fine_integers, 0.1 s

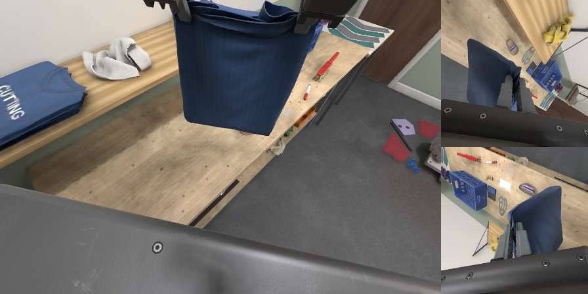R 462 -51 743, 57 1 -82, -82 4 -57, 7. L 468 148 743, 57 6 -82, 82 -5 57, 9. Base. Head 12 57. Camera 118 14 874, 53 11 -84, 20 -98 0
46242,-5149,74254,-18351,18965,-5717,737,46826,14767,74258,19333,18712,6671,916,0,0,0,2020,9998

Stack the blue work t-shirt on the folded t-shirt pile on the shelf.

46225,-5164,74307,-18357,18949,-5740,433,46835,14781,74306,19297,18720,6679,537,-703,0,1,1997,9997
